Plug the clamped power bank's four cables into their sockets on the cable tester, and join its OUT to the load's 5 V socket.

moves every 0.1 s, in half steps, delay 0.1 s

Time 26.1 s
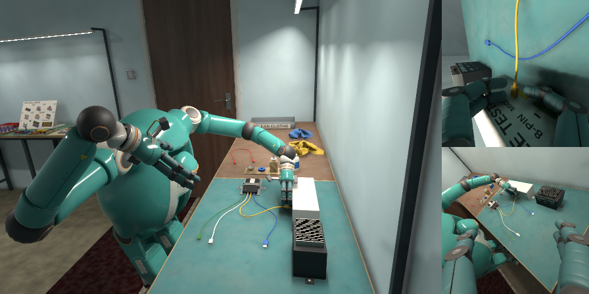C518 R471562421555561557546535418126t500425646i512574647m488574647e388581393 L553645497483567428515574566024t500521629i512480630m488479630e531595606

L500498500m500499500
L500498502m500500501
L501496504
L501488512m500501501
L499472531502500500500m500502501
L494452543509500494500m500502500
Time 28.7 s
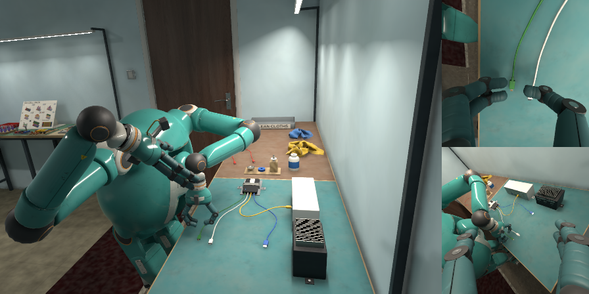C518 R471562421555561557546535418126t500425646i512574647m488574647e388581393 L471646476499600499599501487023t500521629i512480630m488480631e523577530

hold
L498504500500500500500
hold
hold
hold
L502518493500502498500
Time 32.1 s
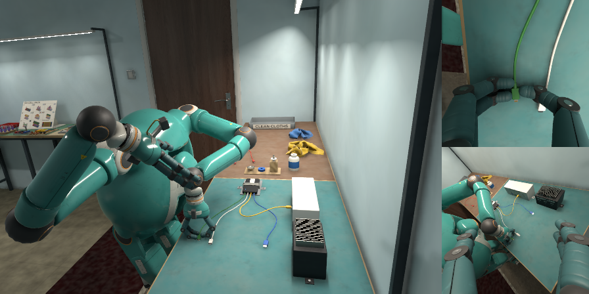C518 R471562421555561557547534418126t500425646i512574647m488574647e388581393 L470655474500600500599500484007t500514630i512491631m488488630e520581527

Li500505500
hold
Li500505501
hold
L504508501i500505500
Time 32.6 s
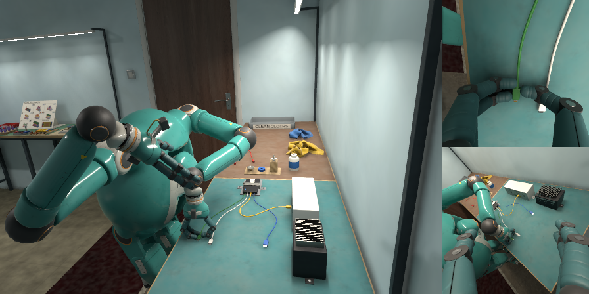C518 R471562421555561557547534418126t500425646i512574647m488574647e388581393 L470655474500600500599500484007t500516629i512495631m488488630e520581527

L504508501t500498500i500501500m500500501
Lt500491497i500505497m500506498
L504506501t500485491i500510493m500511494
Lt500481488i500514491m500515492
Li500514491m500515492
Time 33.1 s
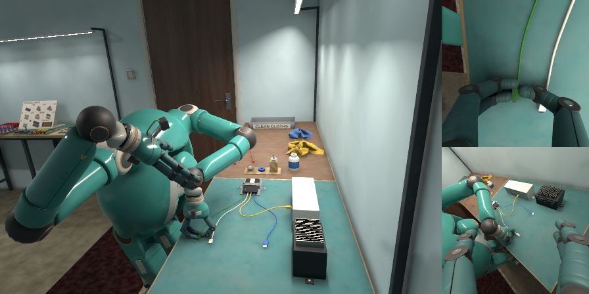C518 R471562421555561557546535418126t500425646i512574647m488574647e388581393 L470655474500600500599500484002t500512627i512496630m488488630e520581527

hold
hold
L502496500i500514491
L502492500
L502484500m500516491
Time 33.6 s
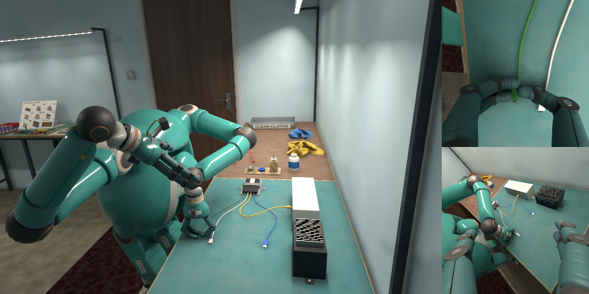C518 R471562421555561557546535418126t500425646i512574647m488574647e388581393 L470654473500600500599500484001t500511628i512497630m488489630e520581527

L500478502i500515490
L500470500t500484490m500516491
L500470500t500484489i500516489
L500482500m500516490
hold
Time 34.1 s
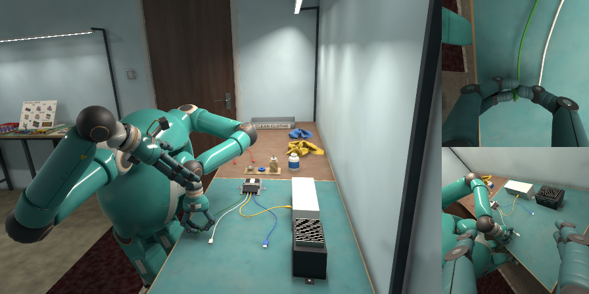C518 R471561421555561557547534418126t500425646i512574647m488574647e388581393 L470648474501600500599499484000t500510628i512497631m488489631e521578527

hold
hold
L518476508499486506500
L539454517497472513500
L562444528495462520500
L577446537494454524500
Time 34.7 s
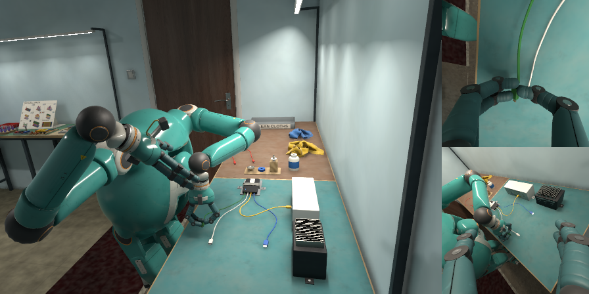C518 R471562421555561557547535418126t500425646i512574647m488574647e388581393 L478640477492600497600508502000t500510628i512497631m488489631e528575537

L591458544490450525500
L598474548488450526500
L605488553487450524500
L610496554487448524500
L610500556485448524500
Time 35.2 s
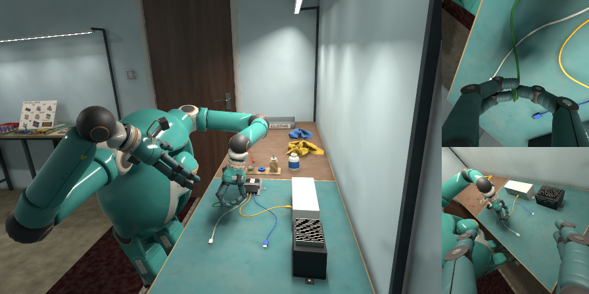C518 R471562421555561557547535418126t500425646i512574647m488574647e388581393 L504633489475594478583533545000t500510628i512497631m488489631e539579574

L608502556485450522500
L608504554485450522500
L607508552485450522500
L601518550482450521500
L591528544481452517500
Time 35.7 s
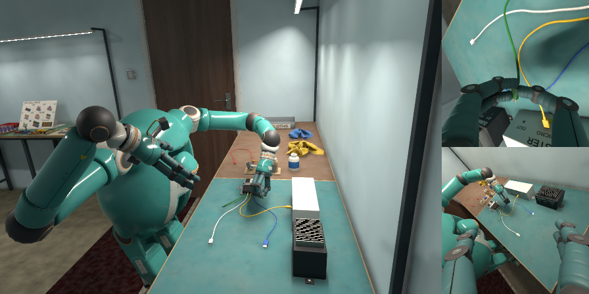C518 R471562421555561557547535418126t500425646i512574647m488574647e388581393 L531634501472584455550554568000t500510628i512497631m488489631e536582600

L575538537482458512500
L558542529485466508500
L542538521489474505500
L530530513490480502500
L516518508494488499500
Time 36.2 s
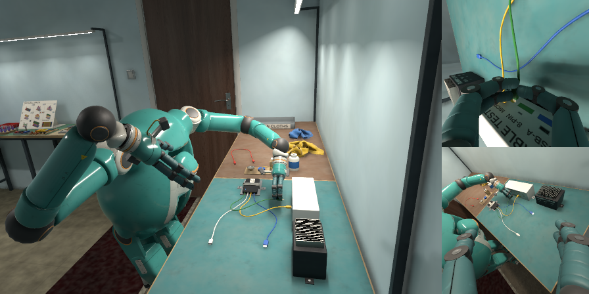C518 R471562421555561557546535418126t500425646i512574647m488574647e388581393 L548643509482574436520567572000t500510628i512497631m488489631e529589615

hold
hold
hold
hold
L511500495500500502500
L522498490
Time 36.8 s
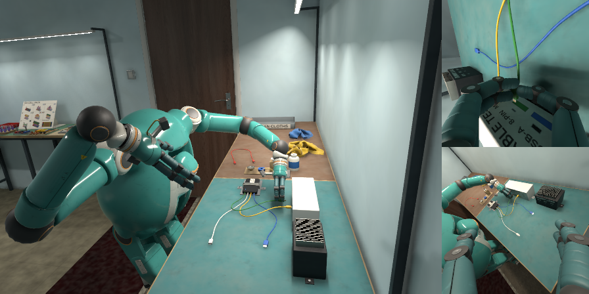C518 R471562421555561557547535418126t500425646i512574647m488574647e388581393 L549645510485573434518568571000t500510628i512498631m488489631e528591616

L520498491499498502500
L513500495
L508500500
hold
L500500500
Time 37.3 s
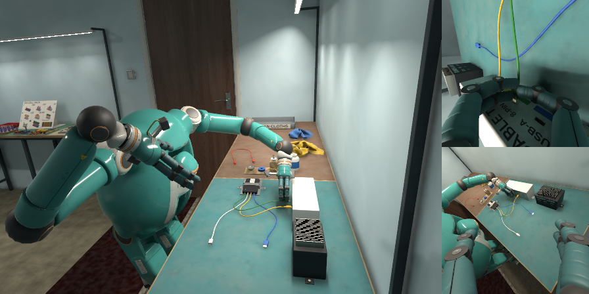C518 R471562421555561557546535418126t500425646i512574647m488574647e388581393 L553644508484573433516569571000t500511628i512498631m488490631e529591614

hold
hold
L506500499
L510500498
L514500497
L514500497
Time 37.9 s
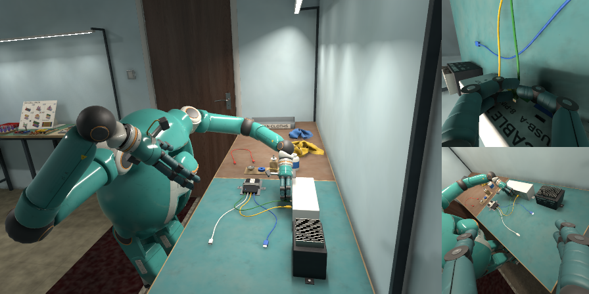C518 R471562421555561557546535418126t500425646i512574647m488574647e388581393 L554645508484573433516569571000t500511628i512498631m488490631e530592613

L519500495
L521500495
L520498497
hold
L518498498
hold
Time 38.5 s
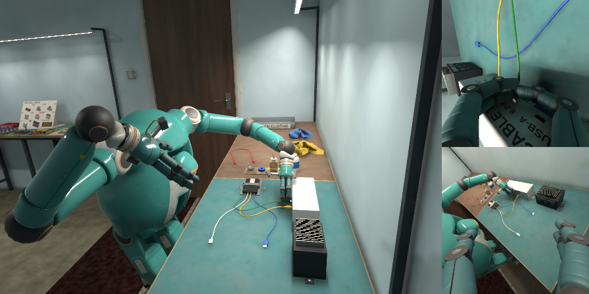C518 R470561421555561557547534418126t500425646i512574647m488574647e388581393 L555645508483573433516569571000t500511628i512498631m488489631e530592612

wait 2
L522498497494500499500
L522498497490500500500
L524498496490498500500
L526498496492498500500
hold
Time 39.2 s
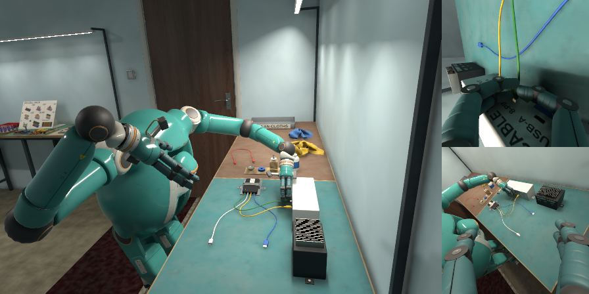C518 R470561421555561557547534418126t500425646i512574647m488574647e388581393 L555645508482569430516573567000t500511628i512498631m488489631e529594613

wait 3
L524498496
hold
hold
L500500500
L497498503
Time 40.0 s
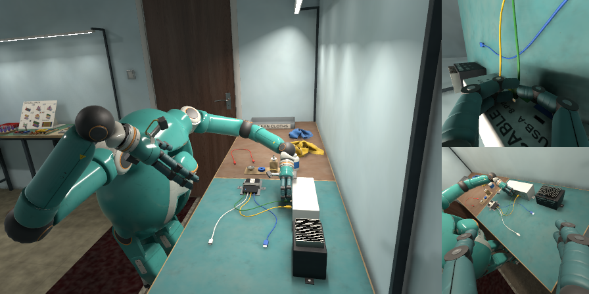C518 R470561421555561557547534418126t500425646i512574647m488574647e388581393 L555645508482568429516573566000t500511628i512498631m488489632e528595613

L484500504t500483488i500516489m500517489
L474500504
L479500505
hold
L500500500
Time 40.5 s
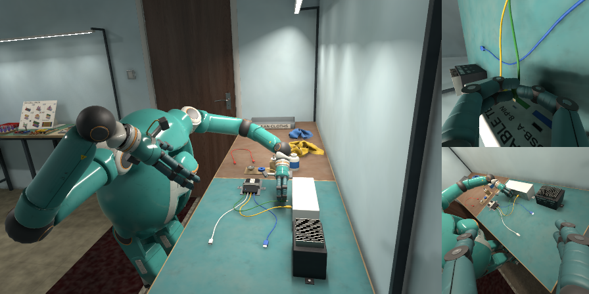C518 R471562421555561557547535418126t500425646i512574647m488574647e388581393 L551644509483568428516574566000t500511628i512498631m488489632e527594616

hold
hold
hold
L504500499506500499500
L509502496512498497500
L513500495510498498500
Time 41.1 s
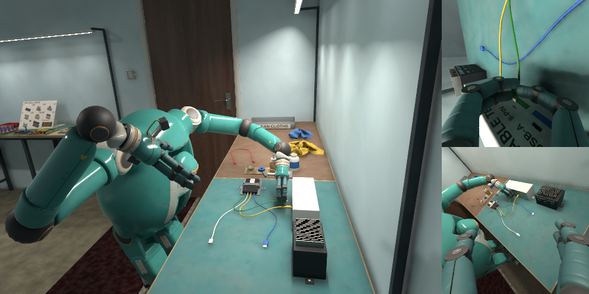C518 R471562421555561557546535418126t500425646i512574647m488574647e388581393 L551645509483569430516572567000t500511629i512498631m488489632e528593616

L514500497506500499500
hold
hold
hold
L502500500
L506502499
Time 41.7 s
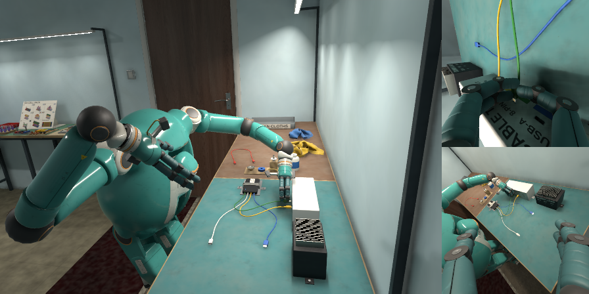C518 R471562421555561557546535418126t500425646i512574647m488574647e388581393 L554645508484573433517569571000t500511629i512498631m488489632e529592613

L510500498
L512500497
L516498496500498500500
L517498496
L519498495
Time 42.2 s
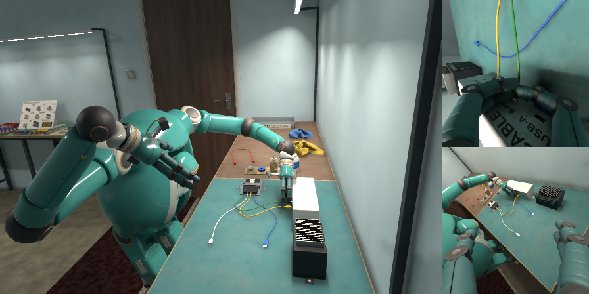C518 R470561421555561557547534418126t500425646i512574647m488574647e388581393 L555645508484573433516569571000t500511629i512498631m488489632e530592612

hold
hold
hold
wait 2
L518498498498500499500
L522498499494500499500
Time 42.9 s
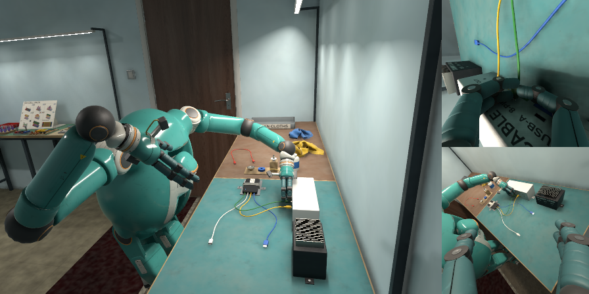C518 R470561421555561557547534418126t500425646i512574647m488574647e388581393 L555645508484573433516569571000t500511629i512498631m488489632e530592612

L522498499492498500500
L524498498490498500500
L522498499492498502500
L522498499
L524498498
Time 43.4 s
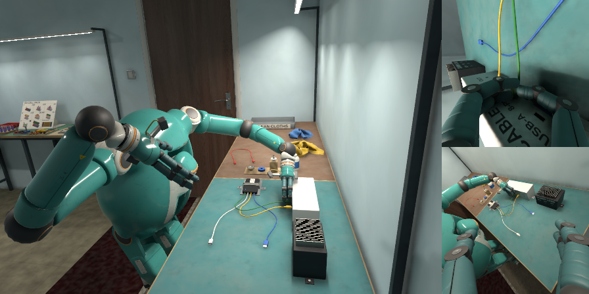C518 R470561421555561557547534418126t500425646i512574647m488574647e388581393 L556645507483569429515573567000t500511629i512498631m488489632e529594612

hold
hold
hold
hold
hold
hold
L524496498
L526496498
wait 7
L508500500498500500500
L513498501
L509496502499500504500
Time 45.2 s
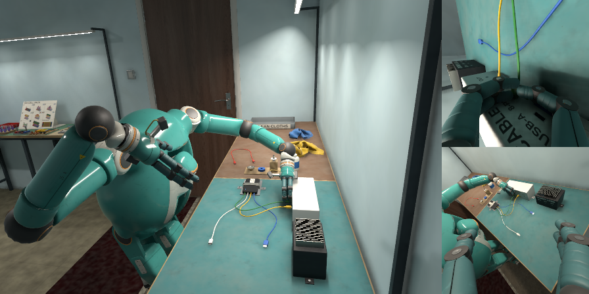C518 R470561421555561557547534418126t500425646i512574647m488574647e388581393 L556645507485568429517573566000t500511629i512498631m488489632e529594613

L503496503
hold
hold
hold
hold
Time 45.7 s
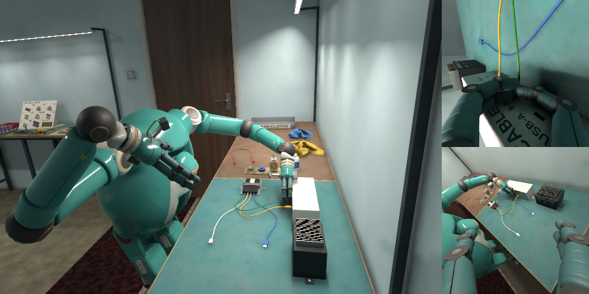C518 R471562421555561557546535418126t500425646i512574647m488574647e388581393 L556645507484568429516573566000t500511629i512498631m488490632e529594613

L499498504
L497498505
hold
hold
L500500500500500500500
hold
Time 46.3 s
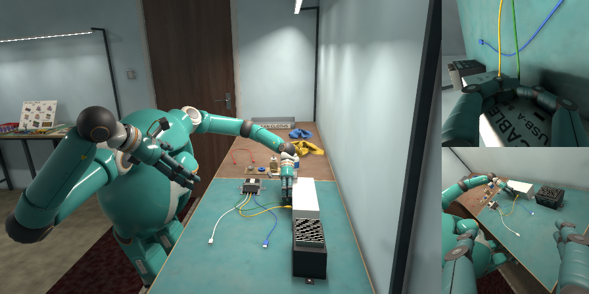C518 R471562421555561557546535418126t500425646i512574647m488574647e388581393 L556645507484568429516573566000t500510629i512498631m488490632e528594614

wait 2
Lt500482488m500518488
L499498502t500487491i500510492m500513491
L499498504499500502500t500499498i500496497m500501495
Lt500509501i500484499m500491498
L499498502500500502500t500513502i500482499m500489498
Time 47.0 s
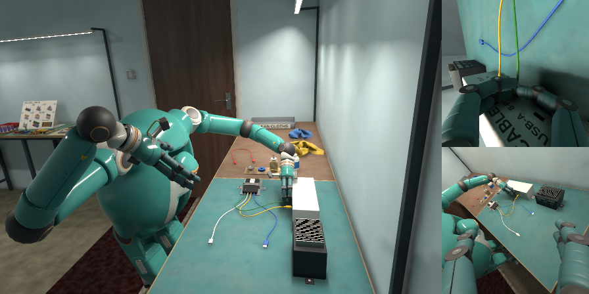C518 R471562421555561557546535418126t500425646i512574647m488574647e388581393 L556645508483568428515574566005t500512628i512492630m488488631e528594614

Lt500512502i500484500m500489499
Lt500506501i500492501m500492500
Lt500501499i500498500m500498500
L500500500
Li500501500
hold
Lm500500501
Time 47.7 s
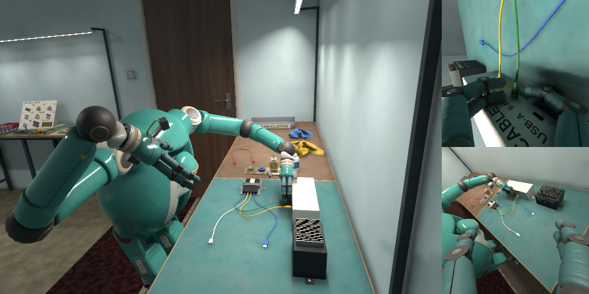C518 R471562421555561557546535418126t500425646i512574647m488574647e388581393 L556645508483568429515573566027t500522629i512479630m488478630e528594614

L500498502m500501501
L501496504
L499494506
L498482519
L499464537502500500500
L488444542512496491500
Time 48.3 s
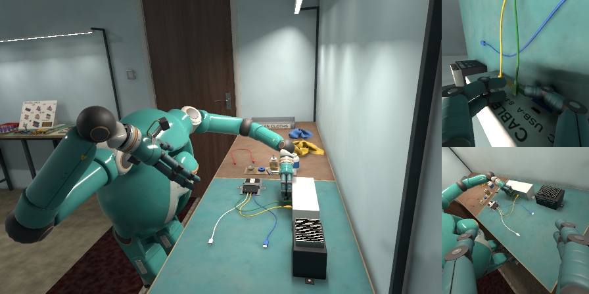C518 R471562421555561557547535419126t500425646i512574647m488574647e388581393 L556640513483568429515573567026t500522629i512479630m488479631e527591618

L471432534526496481500
L461438507533506475500
L458454481535518473500
L463472458530530472500
L468486444523542476500
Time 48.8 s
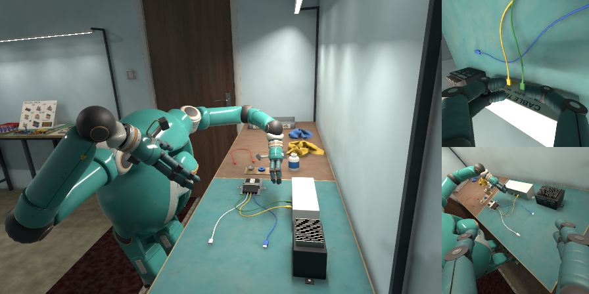C518 R471562421555561557546535418126t500425646i512574647m488574647e388581393 L548628514495586449534550580026t500522629i512479630m488479631e530576618

L473498439518548479500
L476502436516550482500
L478506433515552484500
L478506433513552485500
L478508433512552483500
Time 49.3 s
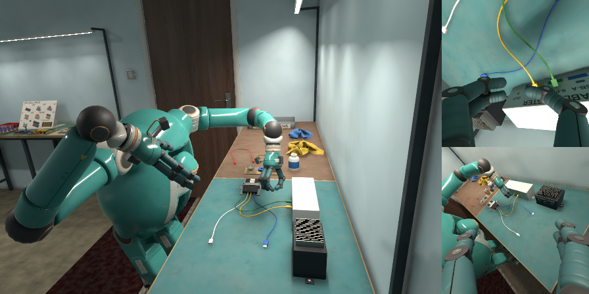C518 R471562421555561557546534418126t500425646i512574647m488574647e388581393 L541628498492594466574529560026t500522629i512479630m488479631e538575595

L478508433512552483500
L478508433513552485500
L478508433513552485500
L478514433513552485500
L476520434513552485500
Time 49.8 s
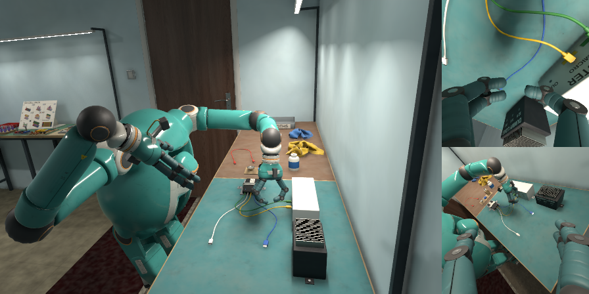C518 R471562421555561557546534418126t500425646i512574647m488574647e388581393 L535630480493598481598510519026t500522629i512479630m488479631e539574569

L476530436513550487500
L479540437514548488500
L480552445513540493500
L485558456511530495500
L491554469509522496500
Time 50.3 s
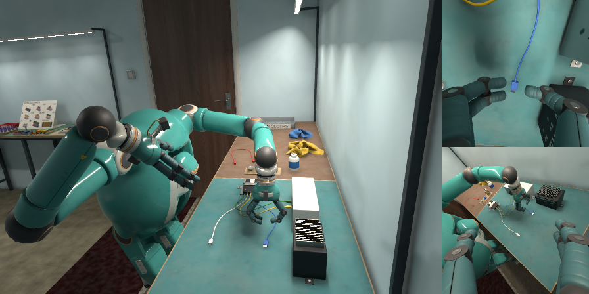C518 R471562421555561557546535418126t500425646i512574647m488574647e388581393 L529641464498600496597501477026t500522629i512479630m488479631e532575544

L493542479506516499500
L495524487502508500500
hold
hold
L500500502
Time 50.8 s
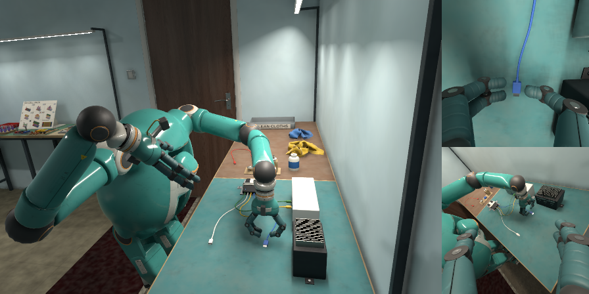C518 R471562421555561557547534418126t500425646i512574647m488574647e388581393 L528649460499600500594501467026t500522629i512479630m488479631e526579535

hold
hold
L501518498502500500500
L503534495501502498500
L501534496
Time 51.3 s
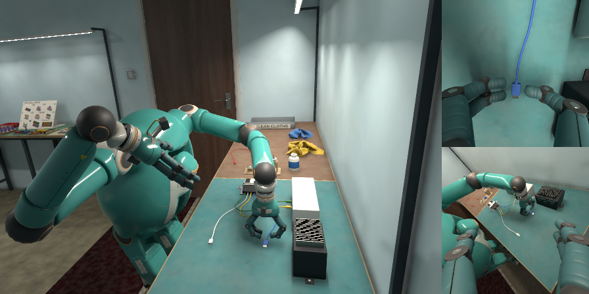C518 R471562421555561557547535418126t500425646i512574647m488574647e388581393 L528651460499600500594501467026t500522629i512479630m488479631e526580534

L501522498
L500512498
L500504500
hold
Lm500499500
hold
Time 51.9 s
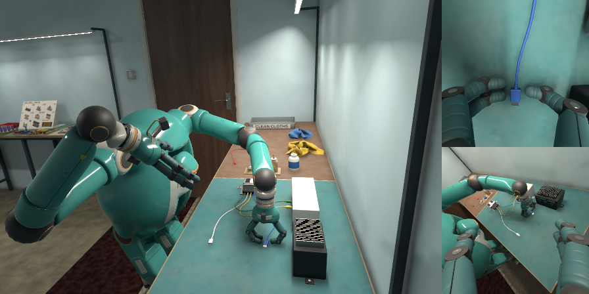C518 R471562421555561557546535418126t500425646i512574647m488574647e388581393 L528655460500600500594500467026t500522629i512479630m488479630e524583533

hold
L500504500
hold
L500506500
Li500499501m500499501
L500508500
Lt500500501
Lt500501501
hold
Li500499502
Lm500499502
hold
L500508500502500500500
L500508498t500501502
Li500499502
Lm500498502
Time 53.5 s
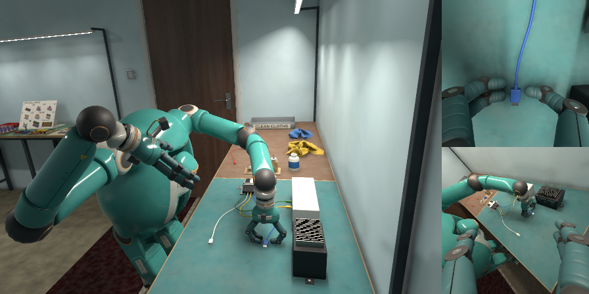C518 R471562421555561557547534418126t500425646i512574647m488574647e388581393 L528655460500600501594500467026t500522630i512479631m488479630e524583533

hold
L500510498
hold
hold
L499510496
L499510494498500500500t500502501
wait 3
Lt500496500i500505500m500505500
L499508496
Lt500496500i500505500
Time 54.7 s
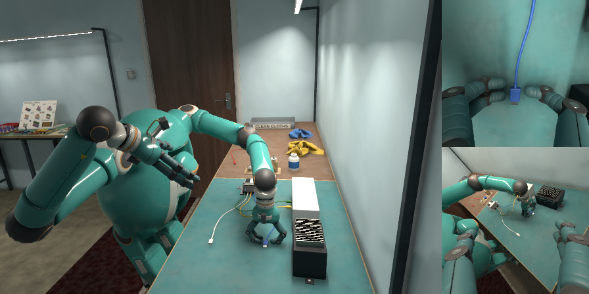C518 R471562421555561557547534418126t500425646i512574647m488574647e388581393 L528655459500600500594500467025t500522630i512479630m488479631e524583533

L500506500t500497500i500505500m500505500
hold
Lt500497500i500504500m500504500
L500506500i500504501m500504501
L500508500t500497501i500504501m500504501
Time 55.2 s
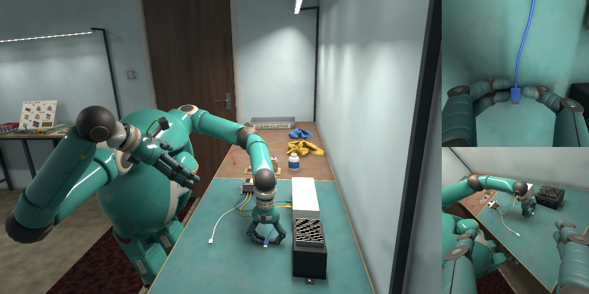C518 R471562421555561557547534418126t500425646i512574647m488574647e388581393 L528655459500600500594500467014t500517629i512486630m488486630e524583533

Lt500502500i500504500m500499500
Lt500502500i500505500
Li500505500
Lm500499501
Li500504501
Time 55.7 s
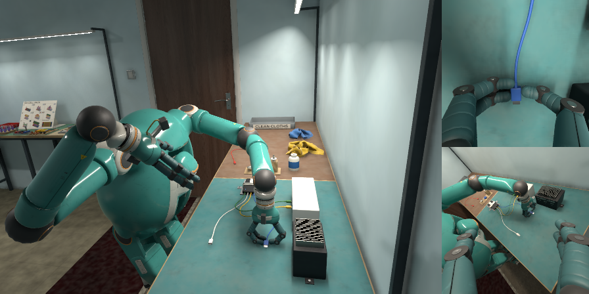C518 R471562421555561557547534418126t500425646i512574647m488574647e388581393 L528655459500600500594500467011t500517629i512491630m488486630e524583532

Li500504501
Li500504501
Li500504501
Li500505501
hold
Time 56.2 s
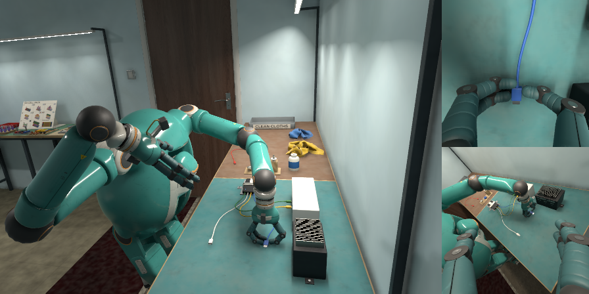C518 R471561421555561557547534418126t500425646i512574647m488574647e388581393 L528655459500600500594500467011t500518629i512494630m488486630e524583532

Li500505500
L504506501t500495499i500502499m500502499
Lt500488494i500507495m500508496
Lt500482490i500512492m500513493
L502506501t500481489i500514491m500515492
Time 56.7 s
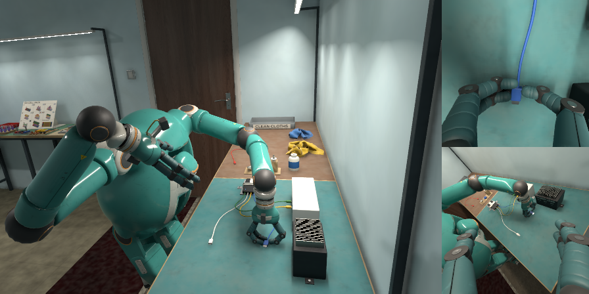C518 R471562421555561557546535418126t500425646i512574647m488574647e388581393 L528655459500600500594500467008t500516629i512496630m488487630e524583532

Lt500483490i500514491
hold
Li500514491
hold
L500498500
L500494500
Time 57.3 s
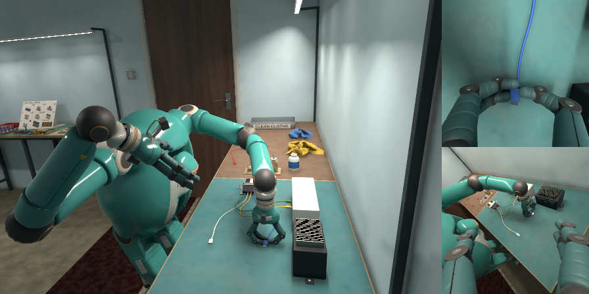C518 R471562421555561557547534418126t500425646i512574647m488574647e388581393 L528655459500600500594500466004t500513627i512497629m488487630e524583532

L500488500
L500480502
L500474500
L500470500t500484490i500514491m500517491
L500476500
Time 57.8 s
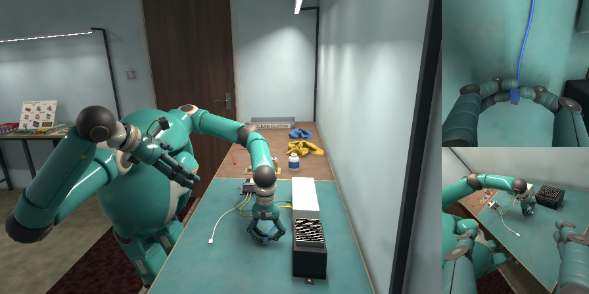C518 R471561421555561557547534418126t500425646i512574647m488574647e388581393 L528651459500600500594500467004t500513628i512497630m488486631e525581533

L500488500t500483490
Li500515490
hold
hold
L501482514496488499500
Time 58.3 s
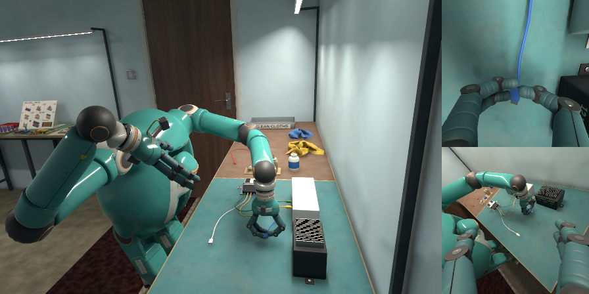C518 R471562421555561557547534418126t500425646i512574647m488574647e388581393 L528648459500600500594500467004t500513628i512497631m488486632e525579533

L501462529492474500500
L503450545488462501500
L504448552488454503500
L509458562489450505500
L512470567489448507500
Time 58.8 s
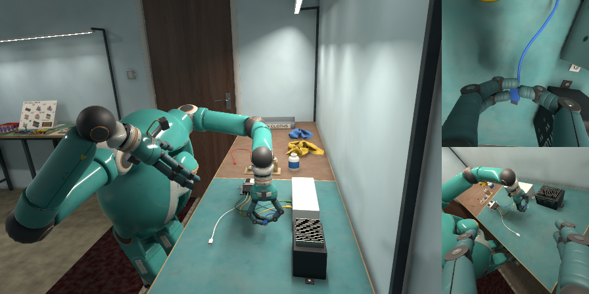C518 R471562421555561557547535419126t500425646i512574647m488574647e388581393 L529638467501600492600498492004t500513628i512497631m488486632e533574547

L515482570490446509500
L517490572490446511500
L518496576493446512500
L518498576493446512500
L518502576492446510500
